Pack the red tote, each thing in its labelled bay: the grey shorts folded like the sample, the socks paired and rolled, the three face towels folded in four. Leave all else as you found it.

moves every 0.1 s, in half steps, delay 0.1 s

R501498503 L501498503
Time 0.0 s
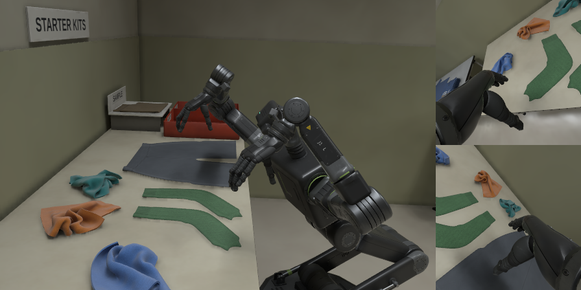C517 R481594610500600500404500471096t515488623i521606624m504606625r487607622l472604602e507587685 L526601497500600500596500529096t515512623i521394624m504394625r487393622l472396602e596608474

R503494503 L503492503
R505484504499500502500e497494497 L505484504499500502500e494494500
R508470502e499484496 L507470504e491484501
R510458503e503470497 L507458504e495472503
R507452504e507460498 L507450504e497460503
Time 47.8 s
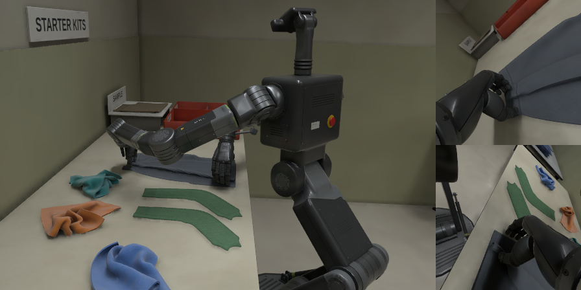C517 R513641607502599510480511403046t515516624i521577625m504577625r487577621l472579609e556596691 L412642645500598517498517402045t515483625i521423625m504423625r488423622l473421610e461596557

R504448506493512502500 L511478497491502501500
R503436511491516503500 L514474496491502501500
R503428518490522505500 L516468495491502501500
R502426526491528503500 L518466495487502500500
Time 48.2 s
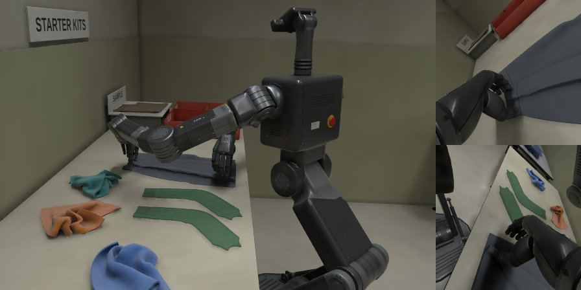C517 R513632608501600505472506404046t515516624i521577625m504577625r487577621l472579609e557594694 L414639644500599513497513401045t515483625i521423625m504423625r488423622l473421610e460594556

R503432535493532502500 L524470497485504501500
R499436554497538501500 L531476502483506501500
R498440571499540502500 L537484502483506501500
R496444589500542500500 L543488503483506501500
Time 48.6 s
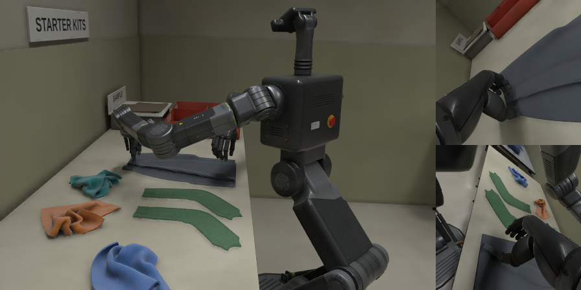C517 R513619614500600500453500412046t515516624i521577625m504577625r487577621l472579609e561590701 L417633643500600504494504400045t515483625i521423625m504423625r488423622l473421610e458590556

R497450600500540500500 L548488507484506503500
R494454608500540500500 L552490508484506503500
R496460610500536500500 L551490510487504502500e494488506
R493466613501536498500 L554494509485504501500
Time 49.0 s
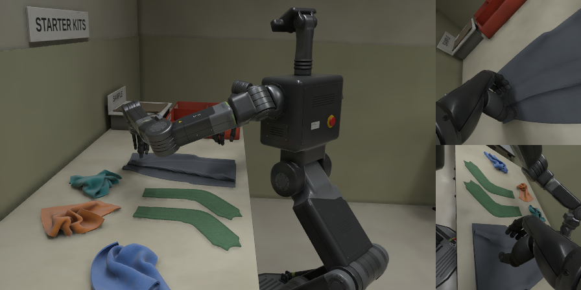C517 R511610632500600500431500427046t515516624i521577625m504577625r487577621l472579609e571584711 L426632644498600493491493401045t515483625i521423625m504423625r488423622l473421610e458589556

R492470615501536498500 L551492510487506502500
R492472615502538501500 L553494511487506502500
R493476613500540500500 L553494511487506502500
R494482609500542500500 L553494511485506501500
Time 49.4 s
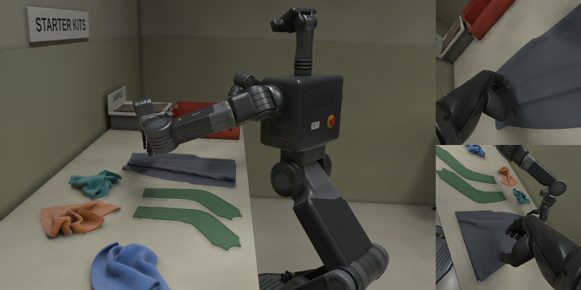C517 R509604654500600500416500446046t515516624i521577625m504577625r487577621l472579609e583581719 L435631646497599484487484402045t515483625i521423625m504423625r488423622l473421610e457588558

R492486603500542500500 L551494510485506501500
R492490601502542501500 L550496508485504501500
R491490598502542501500 L550498508484506503500
R492492596502542501500e530486510 L545500504485506501500
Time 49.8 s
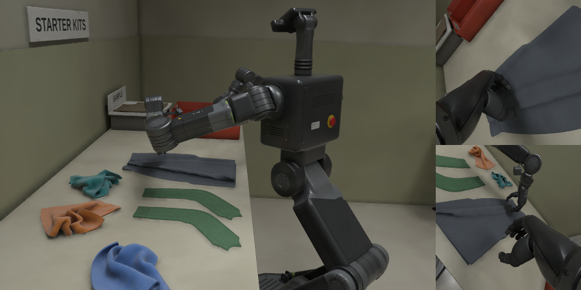C517 R507601674500600499404500471046t515516624i521577625m504577625r487577621l472579609e592578722 L444630648495597475484474405045t515483625i521423625m504423625r488422622l473421610e456588563

R491492594500542500500e523486507 L541506503487504502500
R490492589500540500500e517486506 L534518500
R489494585500538500500e511492504 L525530500
R490494577502534501500e507490504 L519534500
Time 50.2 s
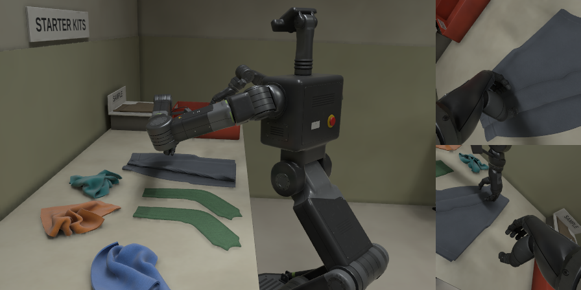C517 R505600692500600499400500498046t515516624i521577625m504577625r487577621l472579609e597576724 L452632648493594467482466408045t515483625i521423625m504423625r488423622l473421610e457588566

R491496566502532501500 L513534498
R493496554502526501500 L511526499
R495498547502522501500 L509522499
R496498537500516500500 L506516500
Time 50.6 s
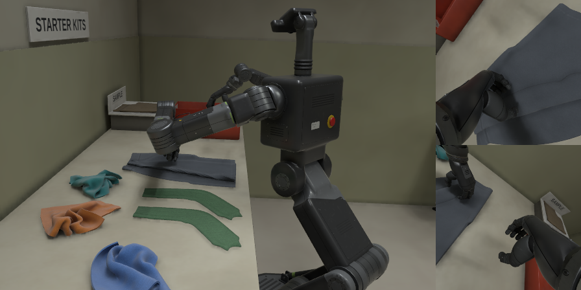C517 R502600706500600500402500519046t515516624i521577625m504577625r487577621l472579609e598575725 L454639648493594467482466408045t515483625i521423625m504423625r488423622l473421610e457591566

R500498527500512500500 L504512499
R499498515500508500500 L503508499
R501498504 L503502499
hold
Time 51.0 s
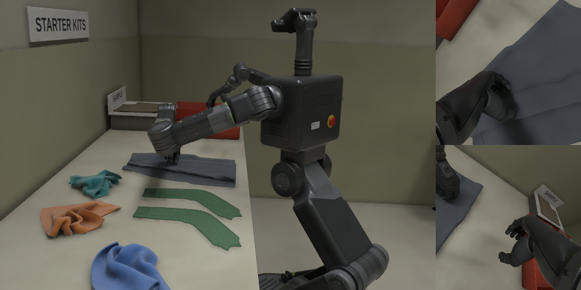C517 R502600711500600500404500528046t515516624i521577625m504577625r487577621l472579609e598574725 L455641648493594467482466408045t515483625i521423625m504423625r488422622l473421610e458592565

hold
L501500496
L500502494
L498502487
L495498482
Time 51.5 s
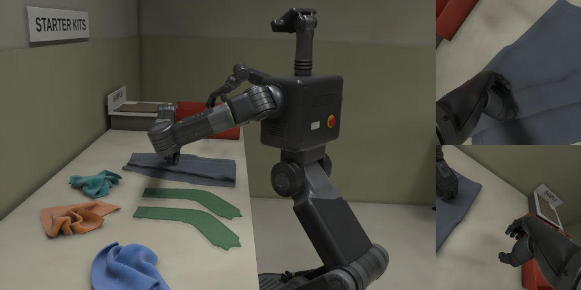C517 R502600712500600500404500528046t515516624i521577625m504577625r487577621l472579609e598574725 L455642648493594467482466408045t515483625i521423625m504423625r488422622l473421610e458592565

L494496475
L491496470
L490498467
L490498465
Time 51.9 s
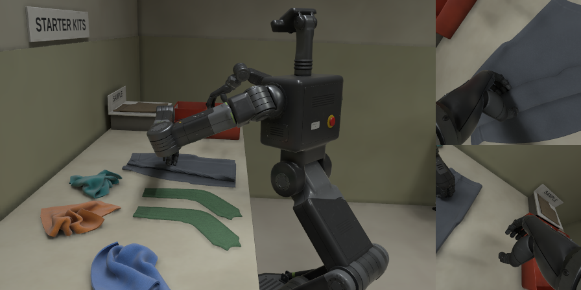C517 R501600711500600500404500528046t515516624i521577625m504577625r487577621l472579609e598574725 L454642643493594467482466408045t515483625i521423625m504423625r488422622l473421610e458592561

L490498465
L490498465
L490498467
L493498470
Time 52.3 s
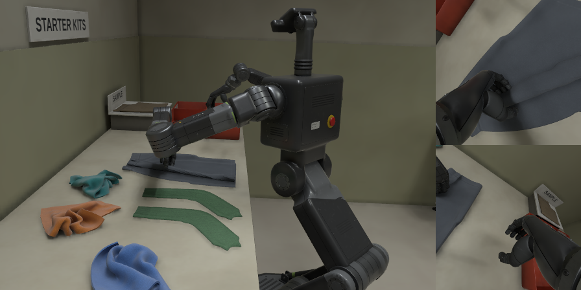C517 R501600711500600500404500528046t515516624i521577625m504577625r487577621l472579609e598574725 L451642637493594467482466408045t515483625i521423625m504423625r488422622l473421610e458590555

L496498480
hold
L501498498
hold
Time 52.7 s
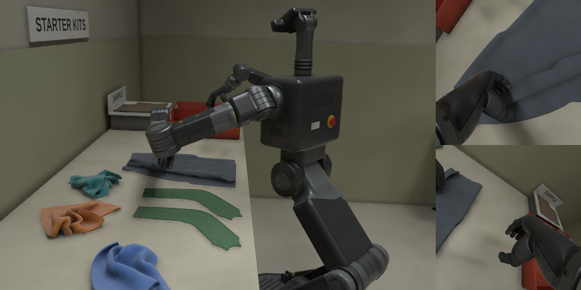C517 R501600711500600500404500528046t515516624i521577625m504577625r487577621l472579609e598574725 L450642633493594467482466408045t515483625i521423625m504423625r488423622l473421610e459589551

hold
hold
hold
hold
L501498498
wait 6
L499498491
L495496482
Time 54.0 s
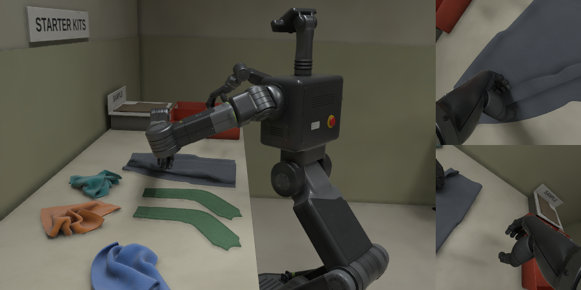C517 R501600711500600500404500528046t515516624i521577625m504577625r487577621l472579609e598574725 L450642633493594467482466408045t515483625i521423625m504423625r488423622l473421610e459589551

L493496470
L490498465
L489500463
L489498463
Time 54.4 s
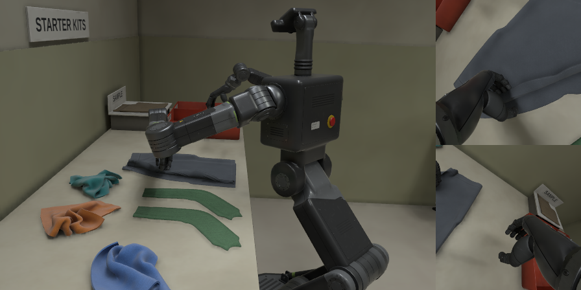C517 R501600711500600500404500528046t515516624i521577625m504577625r487577621l472579609e598574725 L448642628493594467482466408045t515483625i521423625m504423625r488423622l473421610e459588546

L489496463
L490498461
L489498463
L489496463
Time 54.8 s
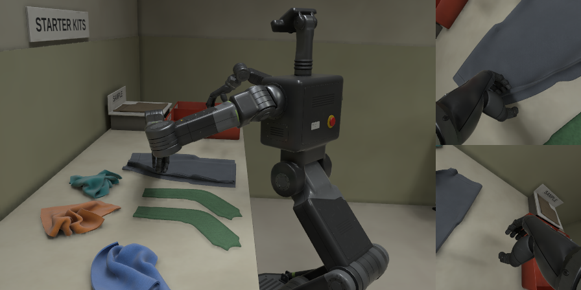C517 R501600711500600500404500528046t515516624i521577625m504577625r487577621l472579609e598574725 L446642621493594467482466408045t515483625i521423625m504423625r488422622l473421610e460585540

L491494463
L490492461
L490488461
L489480463
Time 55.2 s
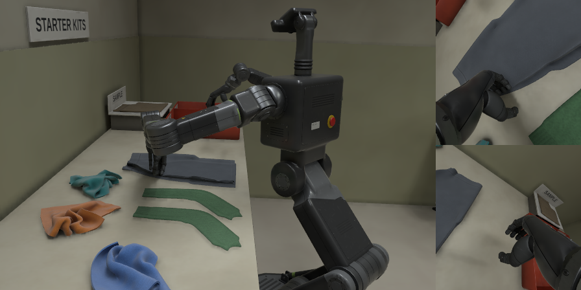C517 R501600711500600500404500528046t515516624i521577625m504577625r487577621l472579609e598574725 L444642614493594467482466408045t515483625i521423625m504423625r488422622l473421610e462582534

L492466468
L492454472
L496440480
L499440485
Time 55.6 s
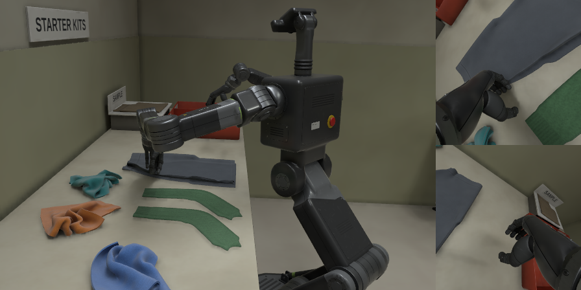C517 R501600711500600500404500528046t515516624i521577625m504577625r487577621l472579609e598574725 L441636607493594467482466408045t515483625i521423625m504423625r488422622l473421610e463577529

L501456492
L501480496
hold
hold
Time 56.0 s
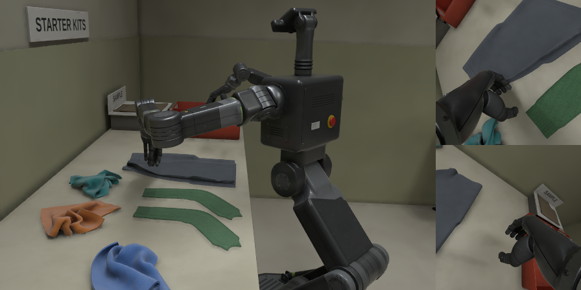C517 R501600711500600500404500528046t515516624i521577625m504577625r487577621l472579609e598574725 L441629605493594467482466408045t515483625i521423625m504423625r488422622l473421610e464574527

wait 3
L504496501
hold
hold
L494496511
L484496522500498500500
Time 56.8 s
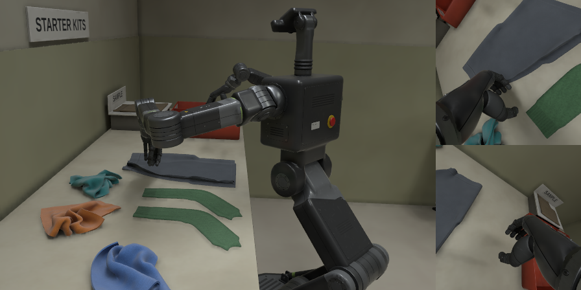C517 R501600711500600500404500528046t515516624i521577625m504577625r487577621l472579609e598574725 L441628606493594467482466408045t515483625i521423625m504423625r488422622l473421610e464574528

L470498541500496500500e481520544
L459498554502494501500
L449498567502492501500
L445498572503490499500
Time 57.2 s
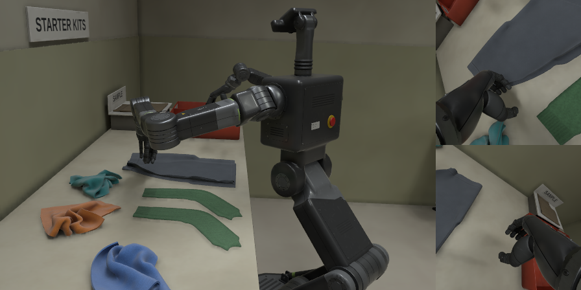C517 R501600711500600500404500528046t515516624i521577625m504577625r487577621l472579609e598574725 L434628614494594467485467407045t515483625i521423625m504423625r488422622l473421610e461577535

L443496578502490501500
L443496578504490501500
L443496578504490501500
L443500578504490501500
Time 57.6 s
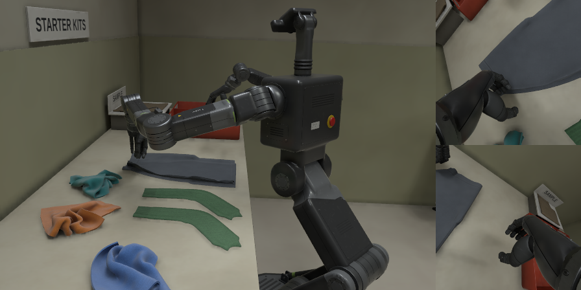C517 R501600711500600500404500528046t515516624i521577625m504577625r487577621l472579609e598574725 L423628628498595468491468406045t515483625i521423625m504423625r488422622l473421610e456582552

L447514578
L451530572
L463546555
L476554536
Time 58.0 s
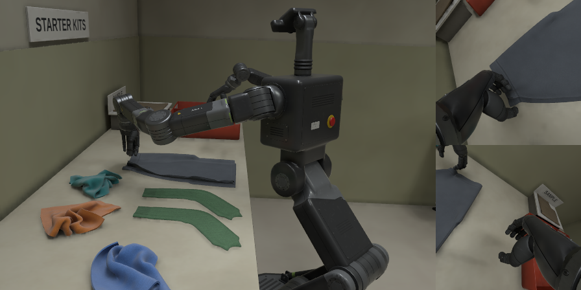C517 R501600711500600500404500528046t515516624i521577625m504577625r487577621l472579609e598574725 L413632642499595469494469405045t515483625i521423625m504423625r488422622l473421610e455584571

L488552517
L496542505
L500522500
hold
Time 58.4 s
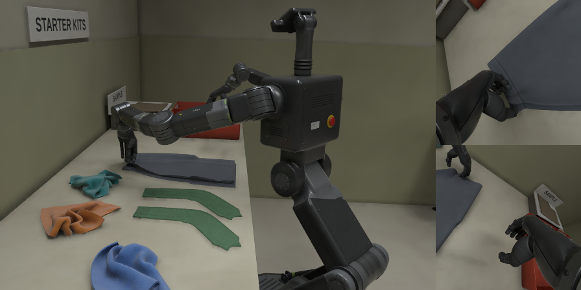C517 R501600711500600500404500528046t515516624i521577625m504577625r487577621l472579609e598574725 L410642646498595469494469405045t515483625i521423625m504423625r488422622l473421610e457586580

hold
hold
L503498490
L501498484
L500498475
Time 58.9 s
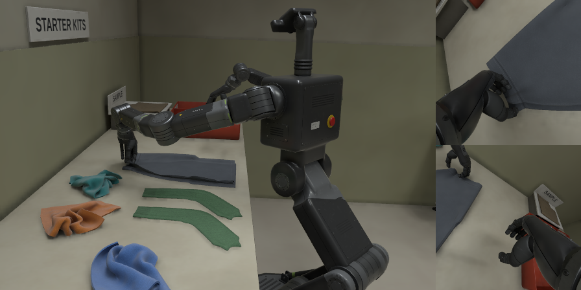C517 R501600712500600500404500528046t515516624i521577625m504577625r487577621l472579609e598574725 L410642645498595470494469405045t515483625i521423625m504423625r488422622l473421610e457587579

L500496473
L501496471e497494472
L502498469
L500498468
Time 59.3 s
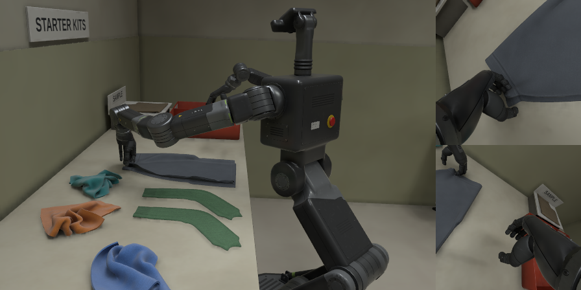C517 R501600711500600500404500528046t515516624i521577625m504577625r487577621l472579609e598574725 L410642640498595470494470405045t515483625i521423625m504423625r488422622l473421610e456587574

L500500468
L499496470
L499498470
L500498468
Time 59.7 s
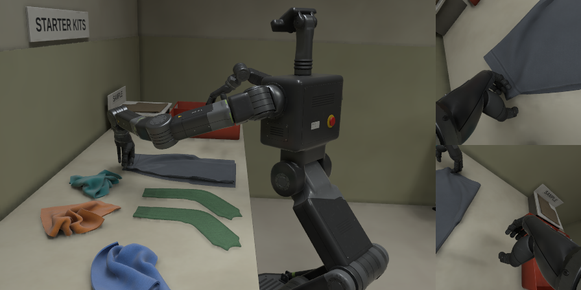C517 R501600711500600500404500528046t515516624i521577625m504577625r487577621l472579609e598574725 L409642635498595470494470405045t515483625i521423625m504423625r488422622l473421610e456587569

L500498468i500501500
L501494471
L501488471
L500476475
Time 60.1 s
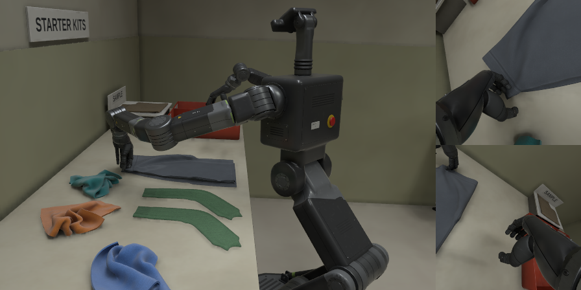C517 R501600711500600500404500528046t515516624i521577625m504577625r487577621l472579609e598574725 L409642629498595470494470405045t515483625i521423625m504423625r488422622l473421610e456587563

L500462479
L501442490
L502432494
L503448499
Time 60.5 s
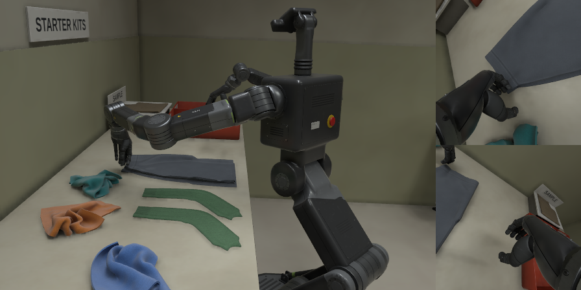C517 R501600711500600500404500528046t515516624i521577625m504577625r487577621l472579609e598574725 L409635625498595470494470405045t515483625i521423625m504423625r488422622l473421610e456584559

hold
L503494499
hold
hold
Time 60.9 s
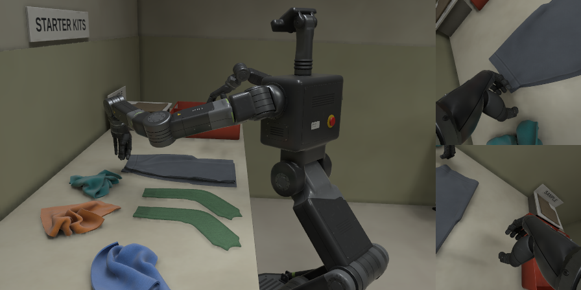C517 R501600711500600500404500528046t515516624i521577625m504577625r487577621l472579609e598574725 L409630625498595470494470405045t515483625i521423625m504423625r488422622l473421610e455582559

R504500501t500495500i500506500m500505500r500506500l500506500 L509494499500496500500t500505500i500494500m500495500r500495500l500494500
R504502501500502500500t500490500i500510500m500510500r500510500l501507500 L513490498502490501500t500510500i500490500m500490500r500490500l500490500
R506504502500504500500 L518486495504484501500
R506506502 L523484493506482502500l500496499
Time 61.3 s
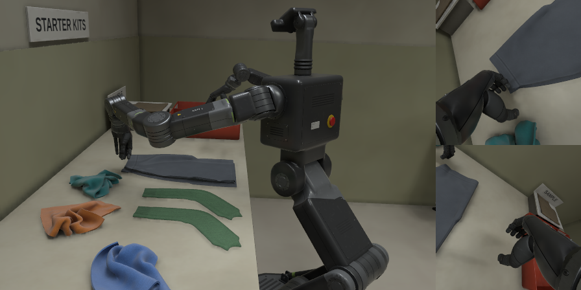C517 R501600712500600500404500529059t515510624i521584626m504584625r487585621l473586609e598574725 L410629625499595470498470405059t515490625i521416625m504416625r488415622l472412610e455582558

R508510502502506501500l500502500 L530482491506478502500
R507512504501506503500l499502500 L535480490508472502500
R507514504499508502500l499502500 L539478490508466502500l499496499
R506514506499508502500 L545478490510464503500
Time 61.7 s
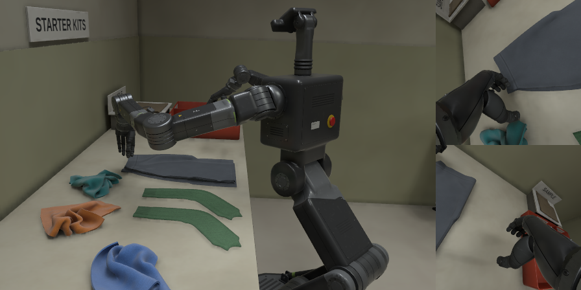C517 R502602712500600501405500532065t515507624i521587625m504587625r487587621l473588609e599575725 L415626624502597474514474404065t515493625i521414625m504413625r488413622l473414610e457582550

R509516505500510500500 L550480489510462501500l499497499
R509516505500510500500 L552480488512460502500
R509518505500508500500 L552484488512460502500l500501500
R509518505502508501500 L554488490510460503500
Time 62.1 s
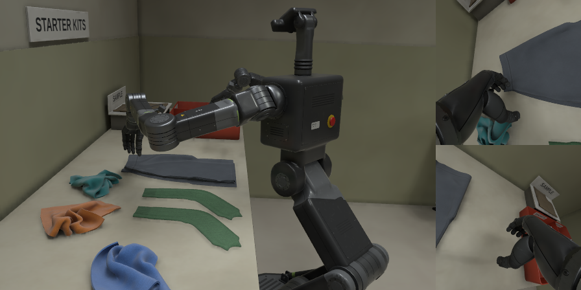C517 R503606713500600500408500538065t515506624i521587625m504587625r487587621l472589609e600577724 L424623622506598482538481409065t515493625i521414625m504413625r488413622l472410609e460579538

R508518507502508501500 L556492491508460502500
R508518507500510500500 L557494493507460504500
R508518507499510502500 L559496492506460506500
R509516505499510502500 L561498495506460506500
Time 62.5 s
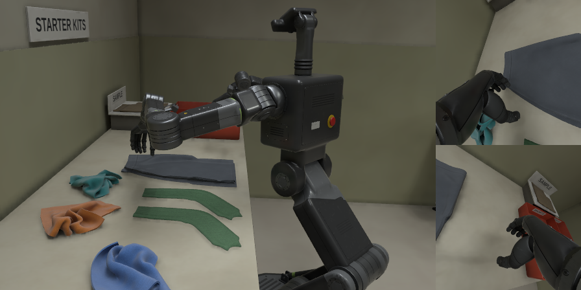C517 R504610715500600501410499543065t515506624i521587625m504587625r487587621l472589609e601579724 L434622620507599489561488422065t515493625i521414625m504413625r488413622l472411609e463576530

R509516505501508503500 L561498493504460506500
R509516505502508501500 L561500493504460506500e501498498
R509518505502508501500 L563500493504458506500
R507518504500510500500 L564500496504458508500
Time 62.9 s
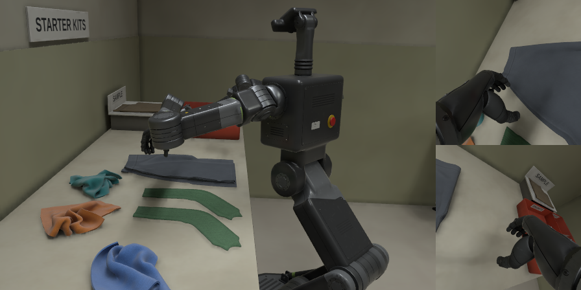C517 R505613716499600501412498548065t515506624i521587625m504587625r487587621l472589609e603581724 L446622619504600494579493440065t515493625i521414625m504413625r488413622l472411609e464575528

R506518506500510500500 L564502496504460508500
R506516506500508500500 L563504495504462508500
R506514506499508502500 L558504496504464506500
R507514504499508502500 L556504497503466505500
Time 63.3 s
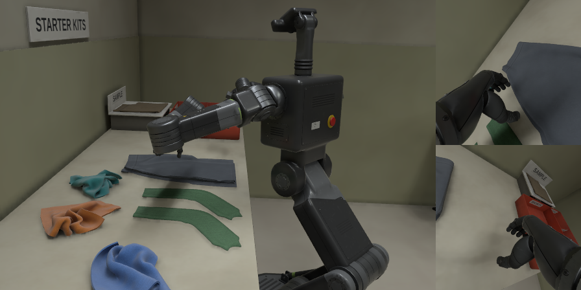C517 R506617717499600501415498553065t515506624i521587625m504587625r487587621l472589609e603583724 L457623618500600498593499462065t515493625i521414625m504413625r488413622l472411609e463579532

R506512502 L547504498503472503500
R506508502502504501500 L540504498501478503500
R504506501500504500500 L530502499501482503500
R504504501 L523502499499488502500
